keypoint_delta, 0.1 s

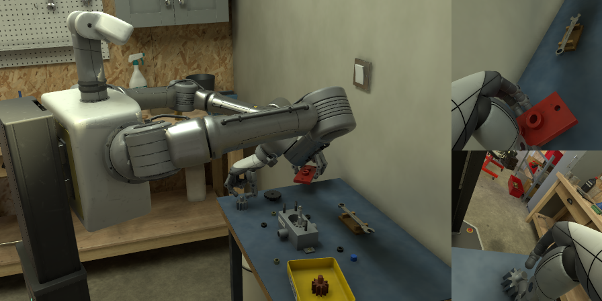R 27 651 1234, -5 100 1, -96 -5 29, 10, tips 17 32 122, 18 70 124, 7 47 80, -11 43 71. L 254 634 1361, 0 100 0, -91 0 40, 51, tips 13 -16 134, 26 -83 135, 7 -83 135, -11 -46 60. Base. Camera 692, -1 37 93, 100 4 0

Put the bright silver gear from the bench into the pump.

R500509500496499501505500498t500502500i500498500m500500500r500500499 L500499499513500495486500507t499482497i499509498m500509498r500501500 B500500500
